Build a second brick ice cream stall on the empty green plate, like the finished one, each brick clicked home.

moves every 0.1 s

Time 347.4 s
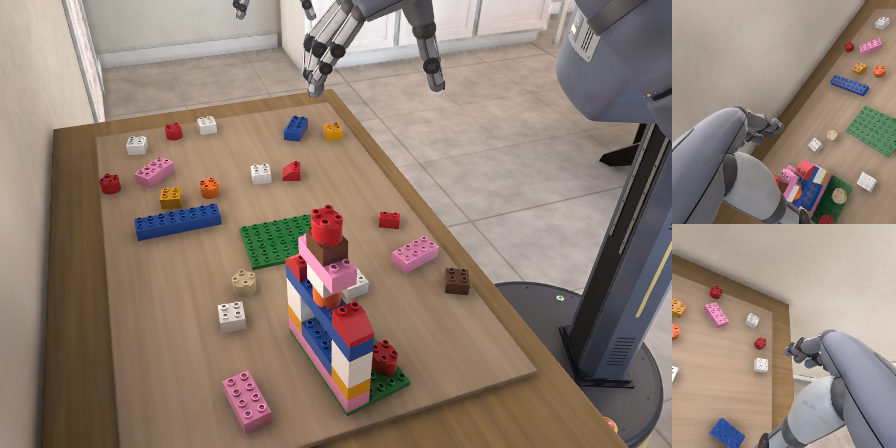C539 R473585494500600500400500504096t515488623i521606624m504606625r487607622l472604602e536563560 L509566384500600500600500496096t515512623i521394624m504394625r487393622l472396602e584567345

hold
B504500506
B514500521
L499501499 B526501539
R496502497 L497502497 B534502552
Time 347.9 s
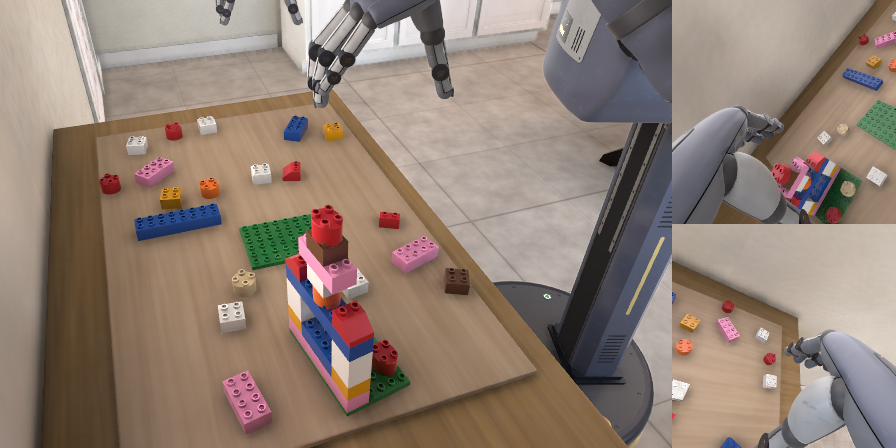C539 R466585482500600500400500496096t515488623i521606624m504606625r487607622l472604602e526563555 L510565376499600500600501504096t515512623i521394624m504394625r487393622l472396602e586567343

B537502555
B533501549
B524501535
B511500517
R504498504 L502498504
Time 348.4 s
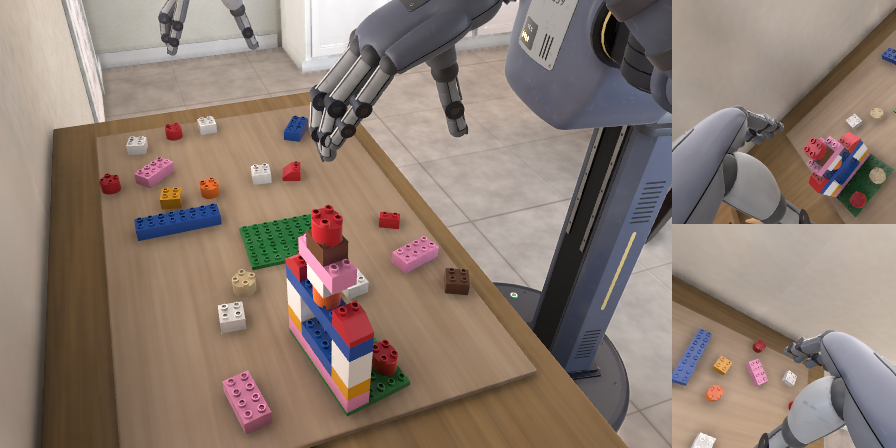C539 R453586459500600500401500483096t515488623i521606624m504606625r487607622l472604602e501563537 L511566359500600500599500517096t515512623i521394624m504394625r487393622l472396602e593567337

R503498504
R501499502 L501499502
hold
hold
hold
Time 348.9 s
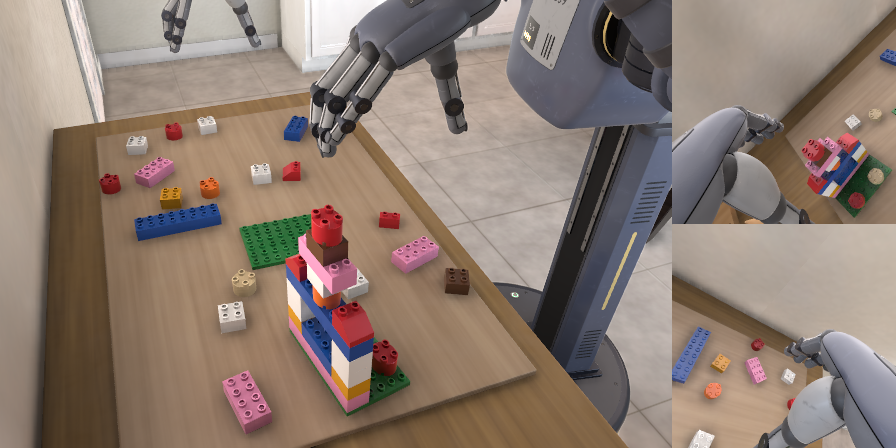C539 R454585460500600500401500484096t515488623i521606624m504606625r487607622l472604602e501563538 L511566360500600500599500516096t515512623i521394624m504394625r487393622l472396602e593567338

hold
hold
hold
hold
R500500499499500500500
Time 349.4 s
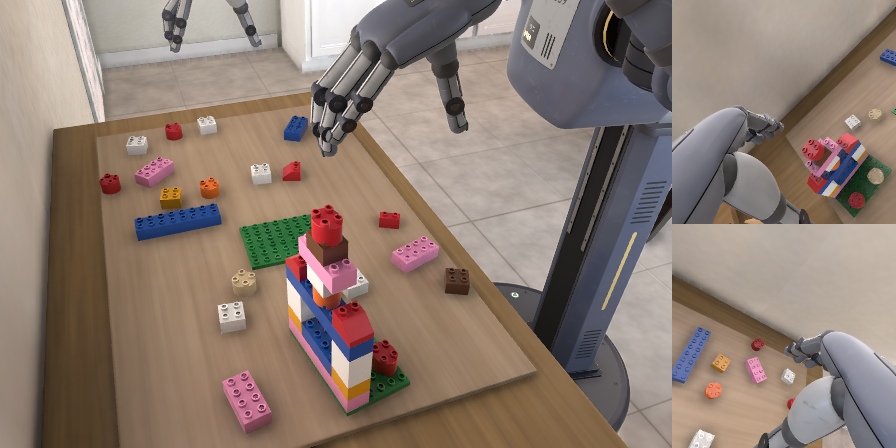C539 R454585460500600500401500484096t515488623i521606624m504606625r487607622l472604602e501563538 L511566360500600500599500516096t515512623i521394624m504394625r487393622l472396602e593567338

R501500497497500499500
R502501494494501498500e500501501
R503503490491501496500e500500502
R505503486487502495500e500501503
R507502483483503493500e500503505
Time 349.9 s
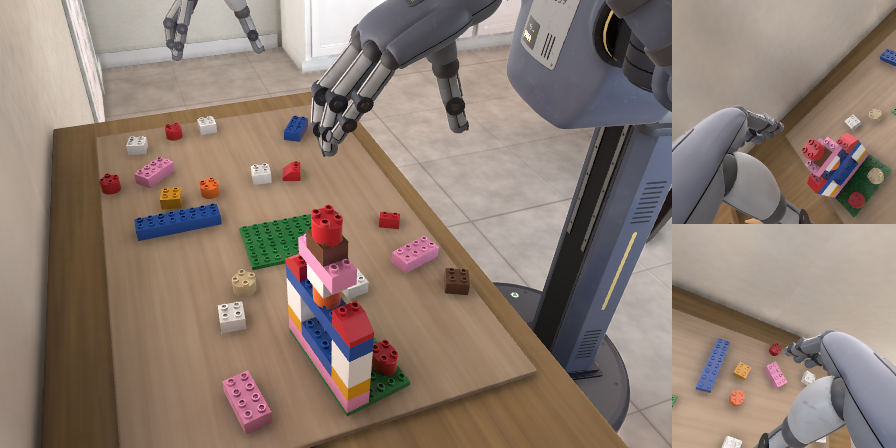C539 R456586454507598483401504486096t515488623i521606624m504606625r487607622l472604602e501564539 L511566360500600500599500516096t515512623i521394624m504394625r487393622l472396602e593567338

R508500480480504491500e501503507
R509498478477505488500e501503508
R511496476474506486500e501504509
R512490474471507483500e501504509
R512486474469509479500e501507509 Le501500501
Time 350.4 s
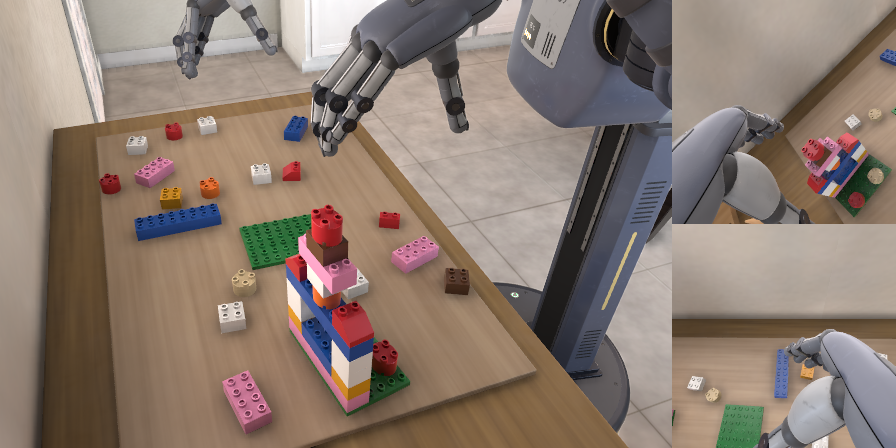C539 R462584441524580445403522490096t515488623i521606624m504606625r487607622l472604602e502566543 L511566360500600500599500516096t515512623i521394624m504394625r487393622l472396602e593566337

R511479476467511476500e502508510
R509474479465512472500e502507511
R505468483463513468500e502506512 Le499500500
R500463489462514464500e503506514
R494460497461515460500e503508513
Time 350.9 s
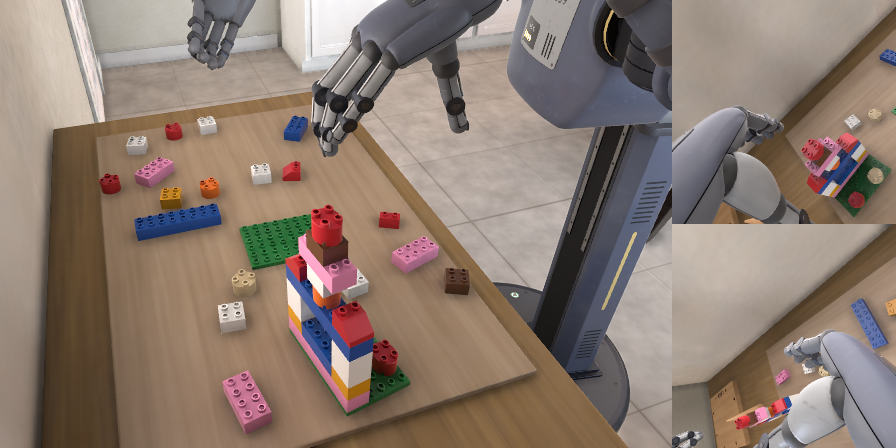C539 R465563429530502404430568479096t515488623i521606624m504606625r487607622l472604602e503569548 L511566360500600500599500516096t515512623i521394624m504394625r487393622l472396602e593567338

R486457505460515456500e503506513
R480459512459514451500e504506514
R477464517459513447500e504508512
R477475518461510443500e503507509
R480487515464505442500e502503506
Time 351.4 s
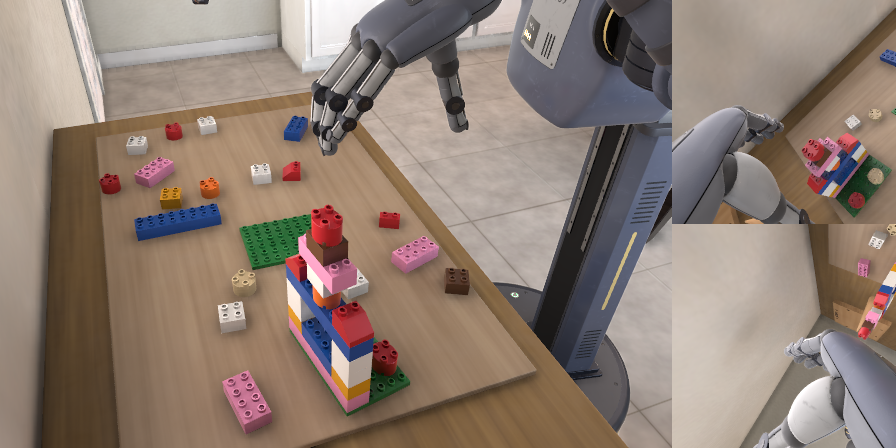C539 R452543437470435430498574432096t515488623i521606624m504606625r487607622l472604602e504572555 L511566360500600500599500516096t515512623i521394624m504394625r487393622l472396602e593566338

R483500511468502442500
R486509507470501442500
R488518505472501441500
R490525505473501441500
R491531506474503443500
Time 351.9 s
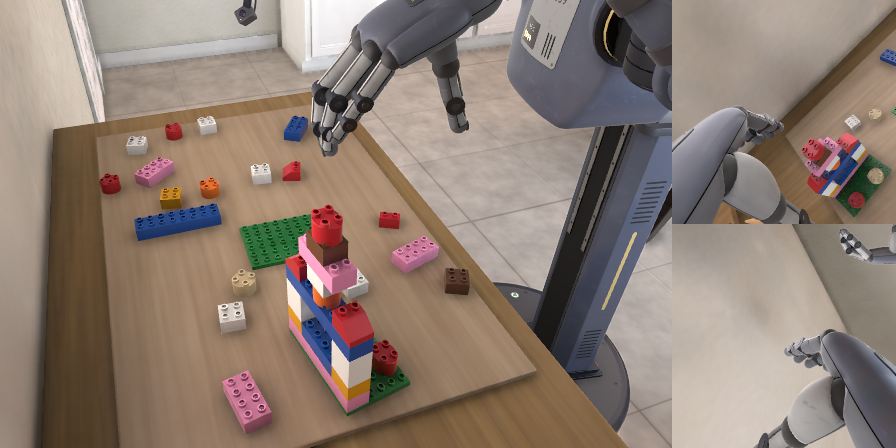C539 R443553441412477459542501409096t515488623i521606624m504606625r487607622l472604602e505571556 L511566360500600500599500516096t515512623i521394624m504394625r487393622l472396602e593567338

R492536507475506444500e500498501
R489538511475510446500e501497503
R485539518477515449500
R480540527479521452500
R478541536482526456500
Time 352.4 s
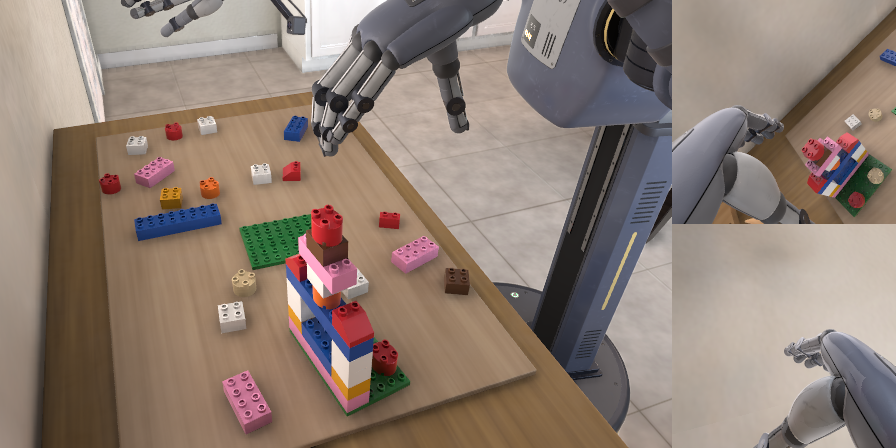C539 R434577452417552479486443419096t515488623i521606624m504606625r487607622l472604602e505571557 L511566360500600500599500516096t515512623i521394624m504394625r487393622l472396602e593566338

R480540540485528461500e501502503
R485539541488528466500
R492536539491526469500
R499534536493524471500
R504532532495521474500
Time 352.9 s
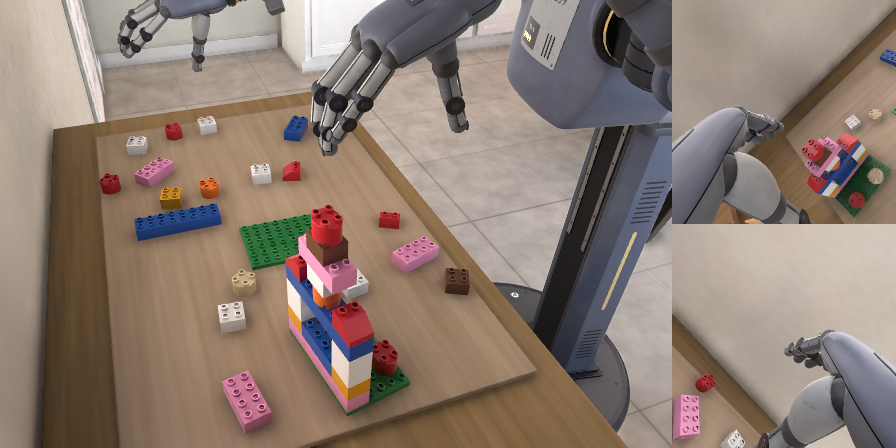C539 R431599473457590497421461453096t515488623i521606624m504606625r487607622l472604602e506574559 L511566360500600500599500516096t515512623i521394624m504394625r487393622l472396602e593567338

R508529528496519476500
R511524524497517479500
R512520520498515481500
R512516516499512484500
R511513512499509487500
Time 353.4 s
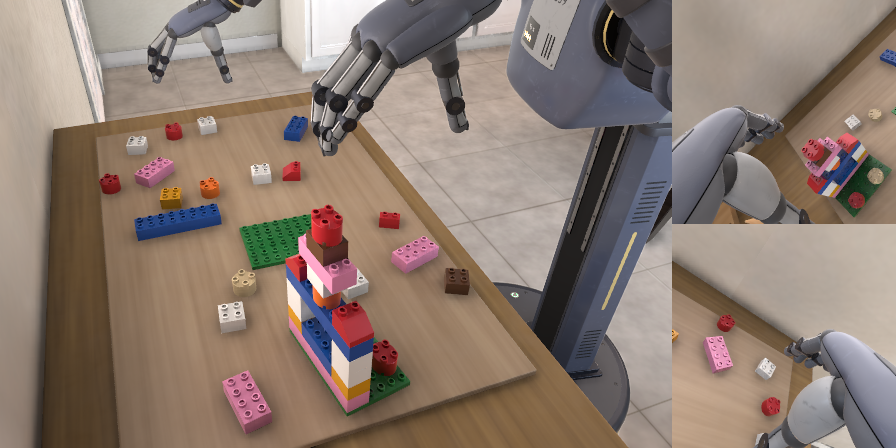C539 R438611485491600500403491479096t515488623i521606624m504606625r487607622l472604602e506575560 L511566360500600500599500516096t515512623i521394624m504394625r487393622l472396602e593567338

R509509510500507490500
R506506507500505493500
R504503504500503496500
hold
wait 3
Ri501500500r500494501l500499501
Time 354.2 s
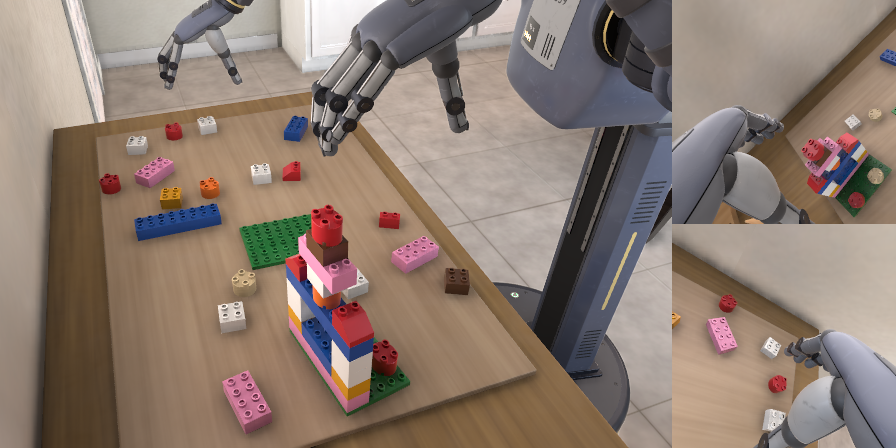C539 R440613487500600500401500485096t515488623i521606624m504606625r487607622l472604602e506576560 L511566360500600500599500516096t515512623i521394624m504394625r487393622l472396602e593567338

Ri502500500m501500500r500467498l502482507
Rm502500500r502439474l505451500
Ri502500500r502445453l507438474
R500500500r505471452l505458454
Rr502495472l503486461
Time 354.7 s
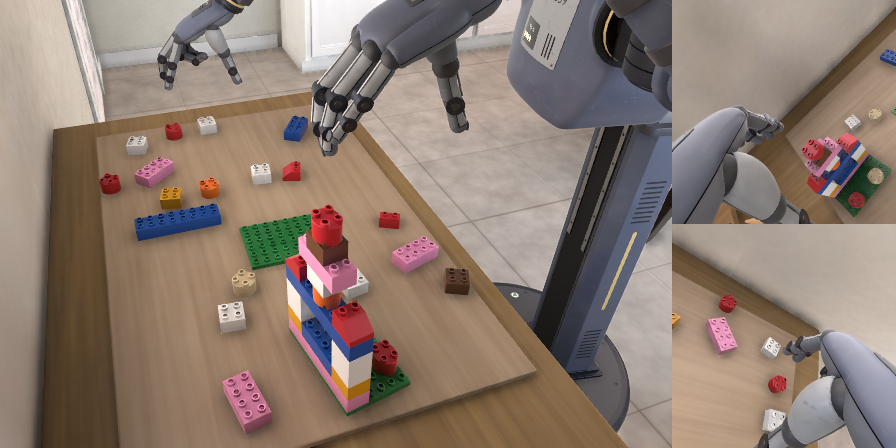C539 R440613487500600500401500485096t515488623i524605624m506606625r490541579l478539580e506576560 L511566360500600500599500516096t515512623i521394624m504394625r487393622l472396602e593567338

Rr500499489l501499483
Rr500500495l501500494
Rl501500496
Rl500500498 Li501500500r500507501l500501501
Rl500500499 Li502500500m501500500r500533498l502518507
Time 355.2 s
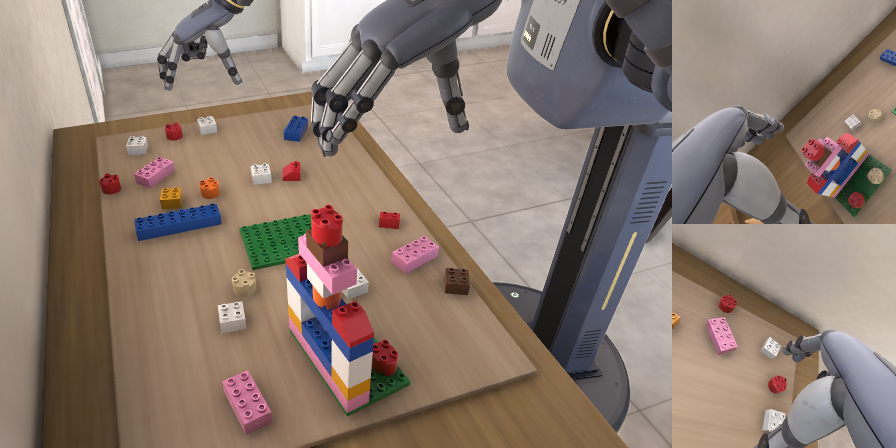C539 R440613487500600500401500485096t515488623i524605624m506606625r490540566l479539560e506576560 L511566360500600500599500516096t515512623i521394624m504394625r488395622l472396602e593567338

Li502500500m502500500r502561474l505549500
Lr502554453l507562474
Lr504529452l505542454
Lr502507474l503514461
Lr500501492l501501482
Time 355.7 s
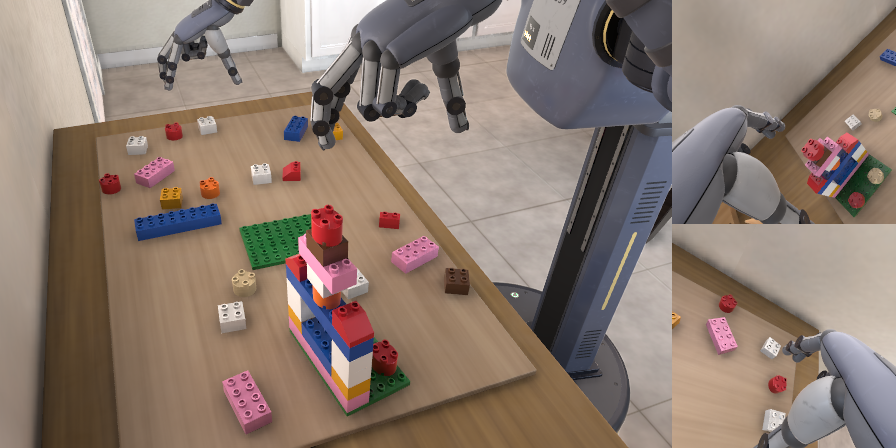C539 R440613487500600500401500485096t515488623i524605624m506606625r490540566l479539560e506576560 L511566360500600500599500516096t515512623i523394624m506394625r490460572l478461567e593567338

Lr500500495l501500494
R496503502500499500500t500507501i500490501m500492500 L499499500500501500500t500493501i501511501m500508500l500500497
R489508506500496500500t500512501i500485501m500488500 L497497499500503500500t500488501i501513501m500512500
R479515511500492500500t500512501i500487500m500488500 L493500497500507500500t500492501i500506500m500512500
R469523517500488500500t500512500i500489500m500488500 L488511496500512500500t500494500i500503500m500505500r500500499
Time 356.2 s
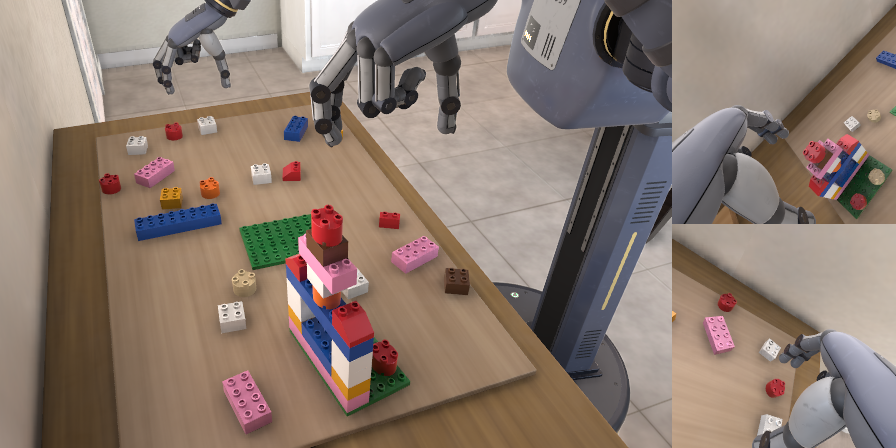C539 R436616490500600501402500479079t515499624i524591625m506595625r490540566l479539560e507577560 L510565360500600500599500511082t515502624i524406625m506405625r490460567l478461560e592567338

R466530518499486500500t500512500i500488500m500488500 L483521494500515500500i500502500l501500499
R467534516499486500500t500513500i500488500m500488500e499513492 L481526492500517500500t500489501i500507501m500503500r500500498l501500498
R475533513500489501500t500512500i500495500m500489500e498511491 L481528492500518500500t500496500i500501500m500502500r500500499l501500500
R486528508500494501500t500504500i500496500m500495500 L481528492500519500500t500501500m500501500r500499500
R494519503t500503500m500496500 L481528493500519500500r500500501l500500501
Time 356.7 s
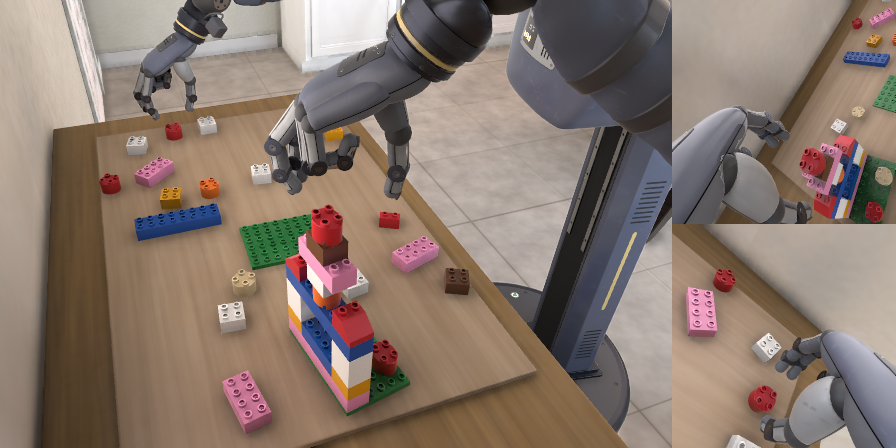C539 R421633497500600500409500459048t515515624i524578625m506578625r490540566l479539560e506584557 L500579356500600500598500479073t515496625i524409626m506408625r490460566l479461559e590571338

L480528493500519501500t500503500
Rt500510499i499495499m500494499r500500498l500501498 L480528492500519501500
R500499500t500502500i500498500m500499500r499500500l500500499 L481528492500519500500
Ri500501500 L481528493500519500500
Rr500500501l500500501 L480529493500519500500
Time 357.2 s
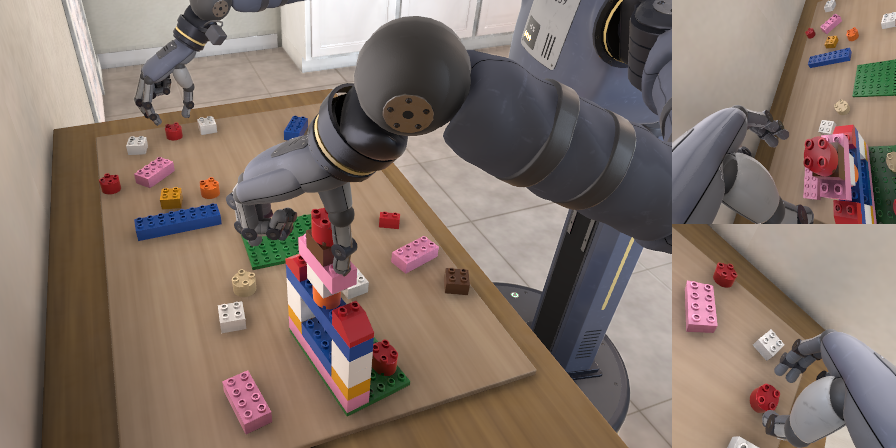C539 R421635497500600500409500459041t515519624i524575625m506575625r490540566l479539559e506585556 L490594351500600500585500447076t515499625i524408625m506408625r490460566l479461560e580576340

Rt500498500 L480531493500518501500
L481534493500519501500
L481538492499519500500
L481544493499518500500
L483548494500516500500
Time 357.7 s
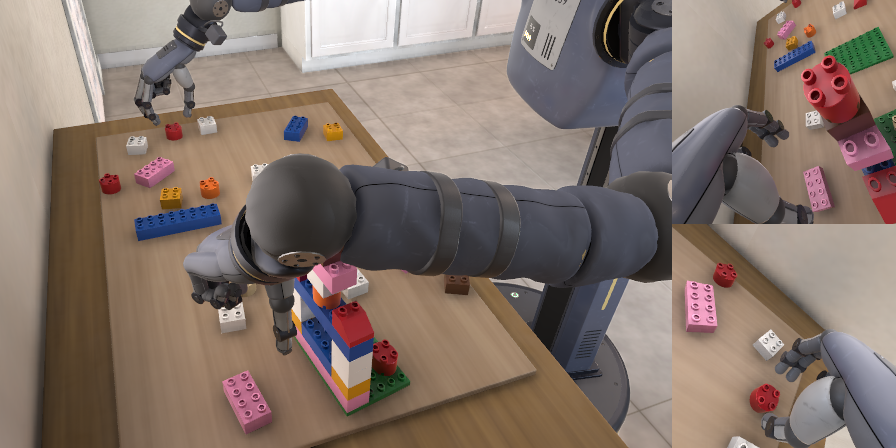C539 R421635497500600500409500459044t515517624i524576625m506576625r490540566l478539560e506585556 L479614347500600500561500421076t515499625i524408625m506408625r490460566l479461560e564582347

L488549495500512500500
L492543496499508501500e483508513
L496533498499504501500
L499520499
L500509500
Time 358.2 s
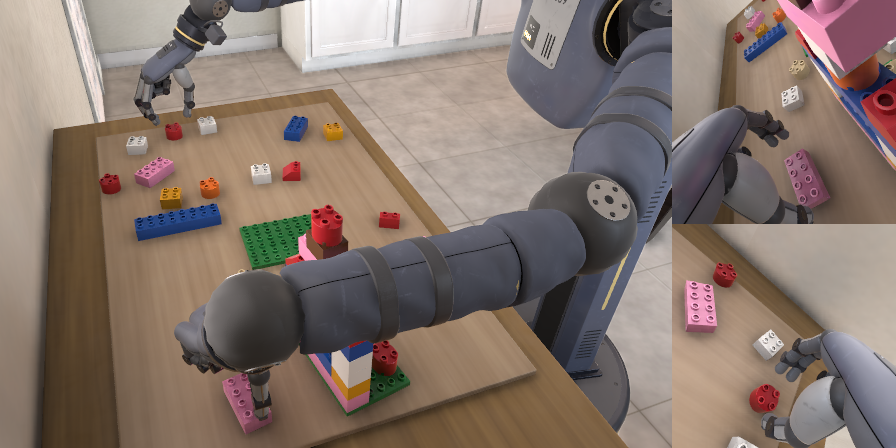C539 R421635497500600500409500459044t515517624i524576625m506576625r490540566l478539560e506585556 L475635345500600500550500414076t515499625i524408625m506408625r490460566l479461560e555587354

hold
hold
hold
L501506499
L501513498
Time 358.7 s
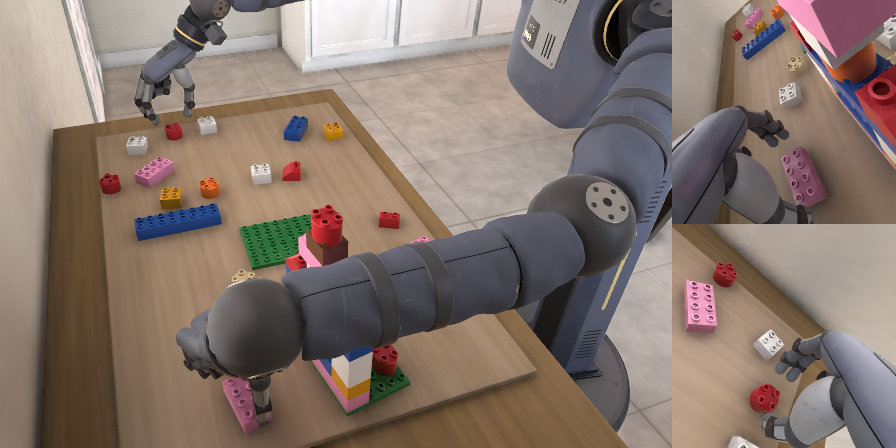C539 R421635497500600500409500459044t515517624i524576625m506576625r490540566l478539560e506585556 L475637345500600500550500414076t515499625i524408625m506408625r490460566l479461560e555588354

L500517498
L500515499
L500508500
hold
hold
L500500501
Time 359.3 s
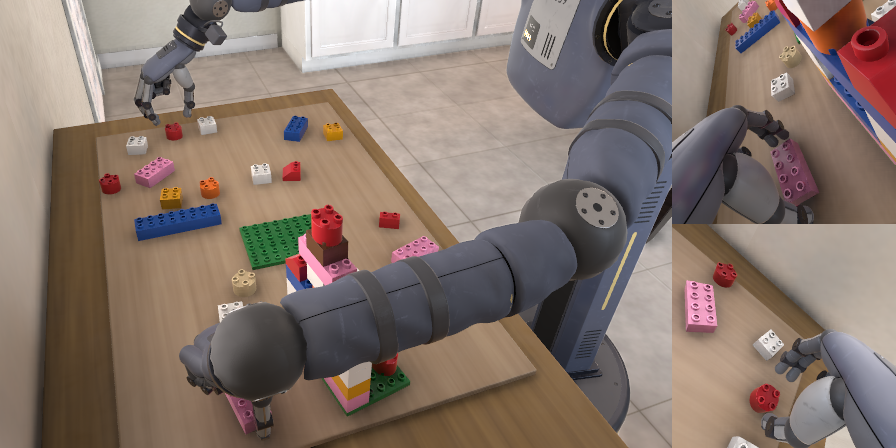C539 R421635497500600500409500459044t515517624i524576625m506576625r490540566l478539560e506585556 L475642345500600500550500414076t515499625i524408625m506408625r490460566l479461560e554590355

hold
Lt500496500i500505500m500505500
hold
Lt500496500i500505500m500505500
Lt500496500i500505500m501505500
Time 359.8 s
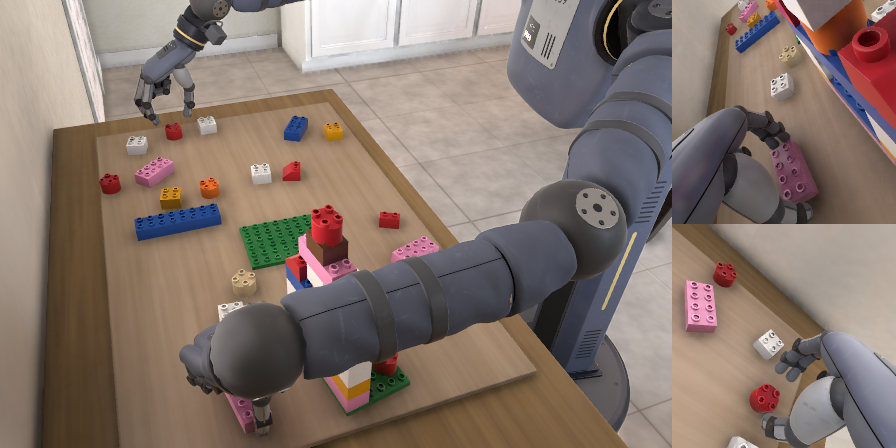C539 R421635497500600500409500459044t515517624i524576625m506576625r490540566l478539560e506585556 L475642345500600500550500414068t515495625i524413625m506413625r490460566l479461560e555590355

Lt500496500i500505500m501505500
Lt500496500i500505500m500505500
Lt500501500i500505500m500505500
Lt500493500i500503500m500503500r500500499
Lt501477498i499509499m500509498r500500497l500500498
